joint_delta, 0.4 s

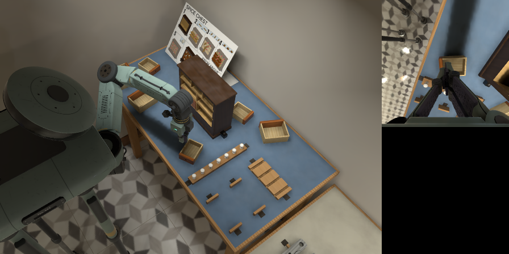R joints -61 105 63 131 -120 -99 -9, 533 -49 136, 0 0 -100, 92 39 0, 0. Torso joints 598. Base. Camera 98 -714 1339, 34 47 -82, 81 -59 0

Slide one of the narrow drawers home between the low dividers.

R536501541517526537442536 B500500500
